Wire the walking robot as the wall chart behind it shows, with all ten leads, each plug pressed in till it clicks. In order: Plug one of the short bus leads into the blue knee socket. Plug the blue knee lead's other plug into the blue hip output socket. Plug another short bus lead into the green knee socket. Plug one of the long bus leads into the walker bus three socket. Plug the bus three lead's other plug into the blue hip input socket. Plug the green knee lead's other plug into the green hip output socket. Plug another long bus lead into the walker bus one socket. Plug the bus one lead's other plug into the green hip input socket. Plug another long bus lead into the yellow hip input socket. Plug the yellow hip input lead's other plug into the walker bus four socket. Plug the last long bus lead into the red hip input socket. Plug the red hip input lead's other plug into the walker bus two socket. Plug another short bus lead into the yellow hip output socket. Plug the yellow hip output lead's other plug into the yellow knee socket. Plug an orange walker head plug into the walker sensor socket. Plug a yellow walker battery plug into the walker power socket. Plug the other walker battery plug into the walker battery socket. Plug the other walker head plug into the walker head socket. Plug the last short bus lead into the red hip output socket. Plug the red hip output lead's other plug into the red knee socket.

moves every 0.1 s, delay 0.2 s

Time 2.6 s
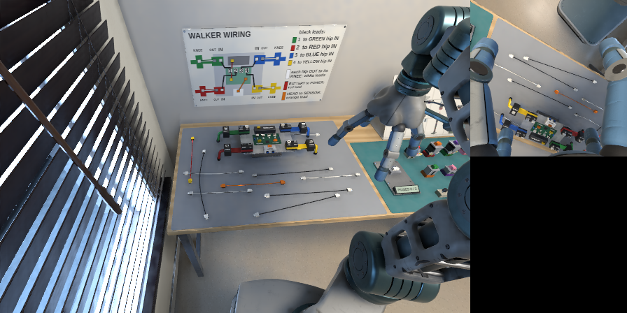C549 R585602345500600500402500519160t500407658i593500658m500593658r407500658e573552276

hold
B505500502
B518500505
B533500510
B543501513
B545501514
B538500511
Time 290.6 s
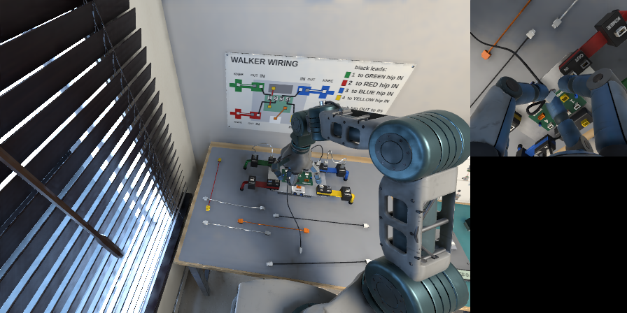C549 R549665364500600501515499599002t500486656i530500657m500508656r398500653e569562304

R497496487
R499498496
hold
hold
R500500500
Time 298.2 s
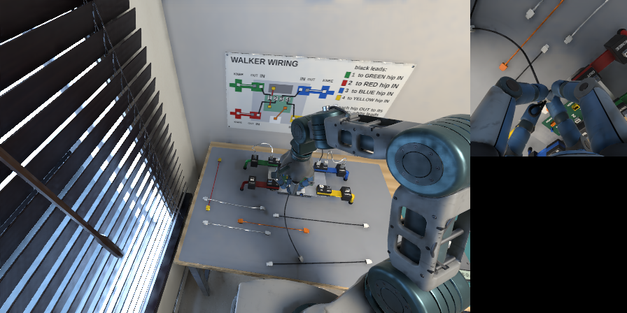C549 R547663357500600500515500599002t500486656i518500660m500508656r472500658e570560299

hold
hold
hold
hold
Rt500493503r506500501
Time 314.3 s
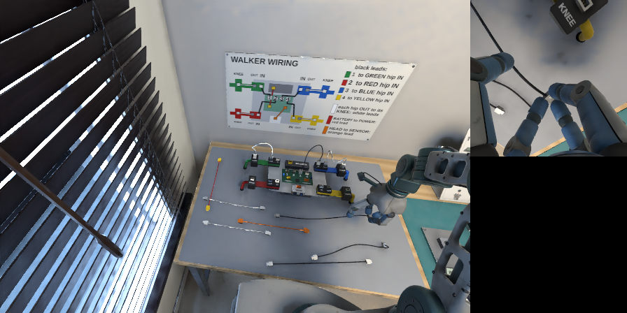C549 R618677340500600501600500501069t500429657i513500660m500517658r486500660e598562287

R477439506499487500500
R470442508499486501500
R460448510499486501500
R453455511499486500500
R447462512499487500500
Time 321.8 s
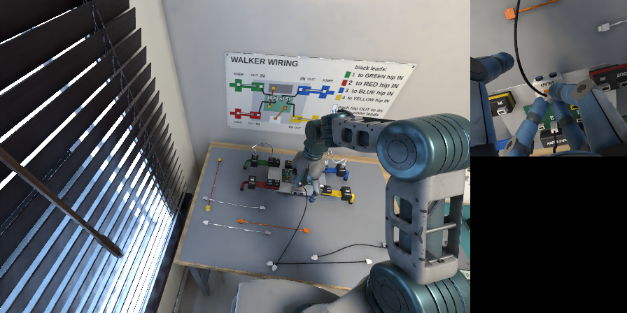C549 R561674366500600500464500593067t500432657i514500659m500518657r486500659e573566309

Rt500511503i487500494
Rt500515501i486500493r514500493
Rt500516500
Rt500517498
hold
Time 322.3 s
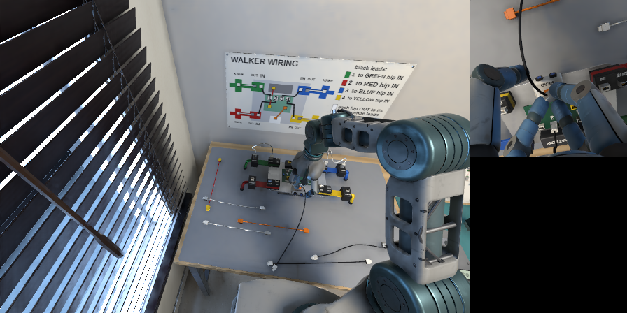C549 R561674366500600500464500593039t500460661i514500660m500518657r487500659e573566309

hold
hold
hold
R500500499499506500500
R500501498499513500500
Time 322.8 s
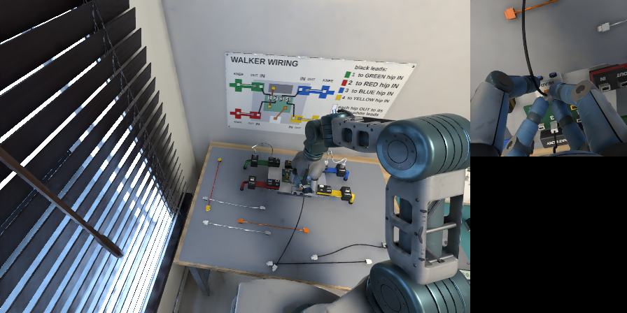C549 R561674366500600500465500594027t500471659i514500660m500518657r487500659e573566309

R500502498500517500500
R500501497500519500500
R500501497500520500500
R500501497500519500500
R499501498500517500500
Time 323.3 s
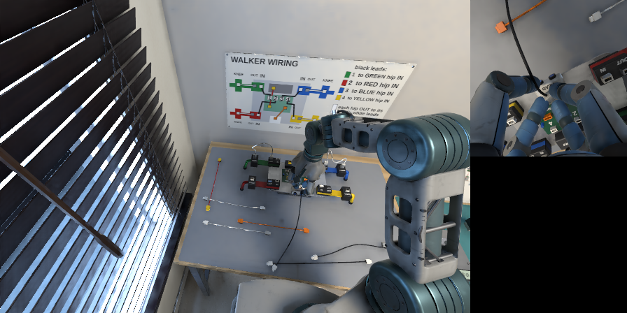C549 R561674365500600500497500600027t500472659i514500660m500518657r487500659e573565309

R499501498500515500500e501502497
R500501499500509500500
hold
R500500500
R500500500500500500500
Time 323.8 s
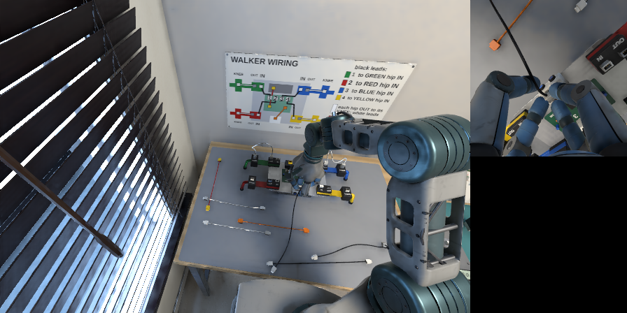C549 R560675364500600500515500599027t500472659i514500660m500518657r487500659e573566308

hold
R500500500t500511498i492500496m500496500r506500497
Ri490500495r509500495
Ri488500494r512500493
Ri486500493r514500493
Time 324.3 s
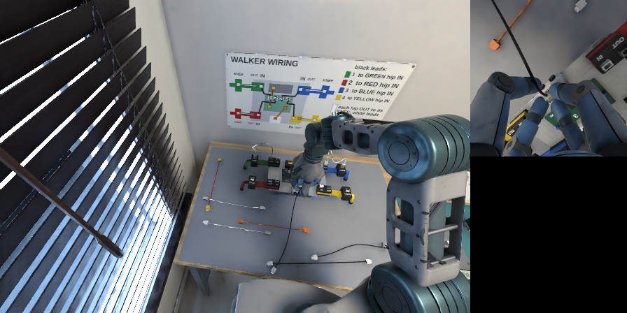C549 R560675364500600500515500599016t500480658i514500660m500515657r487500659e573566308

Rm500498500
Rm500497500
hold
hold
hold
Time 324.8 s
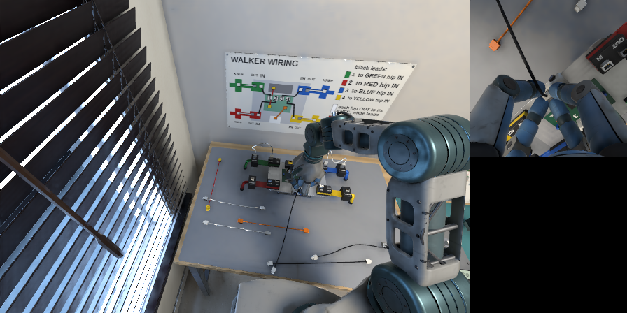C549 R560675364500600500515500599014t500481658i514500660m500514658r487500659e573566308

hold
R500502499
R499504498
R499506498
R500507500
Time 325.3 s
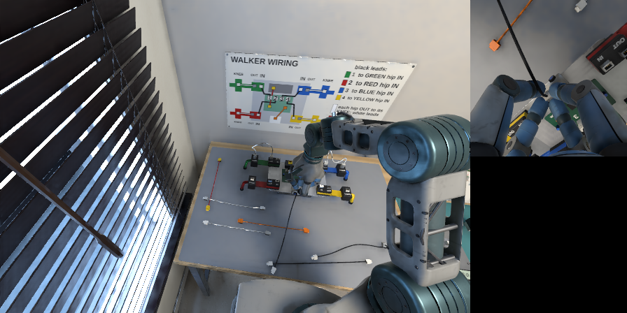C549 R560676364500600500515500599014t500481658i514500660m500514658r487500659e573566308

R501505502
R501502505
R501501506
R501501506
R500501506
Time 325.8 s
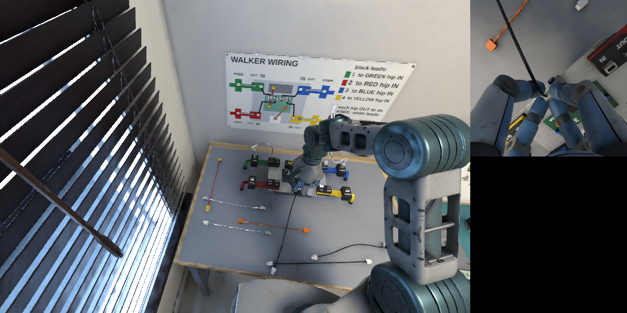C549 R561678365500600499515501599013t500481658i514500660m500513658r487500659e573567310

R500501505501500500500
R501502505
R501502504i492500496m500505501r506500498
R501502504i490500495m500508502r509500496
Ri488500494m500508502r512500495
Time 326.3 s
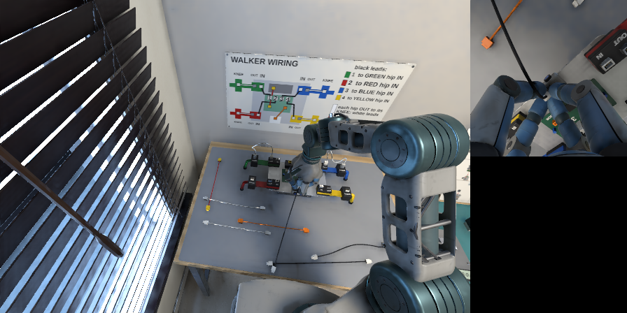C549 R561678367500600500515500599009t500482658i514500660m500510656r486500659e572568312

Ri486500493m500510503r514500493
Rm500502501
Rm500498500
Ri496500498m500493499r504500498
Rm500493499
